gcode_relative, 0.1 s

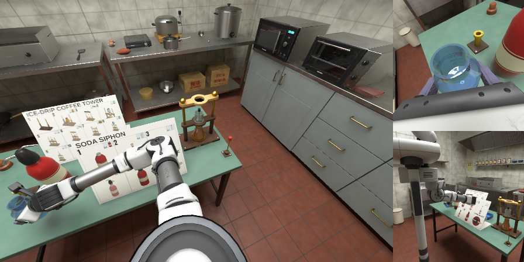R 508 598 869, 10 81 -57, 99 -12 0, 80. Base. Head -7 46. Camera 250 -10 1475, 69 -8 -72, -12 -99 0

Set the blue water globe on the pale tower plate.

G91 G1 X0.2 Y-0.2 Z24.5 A-0.1 B0.0 C-1.8 S69.7
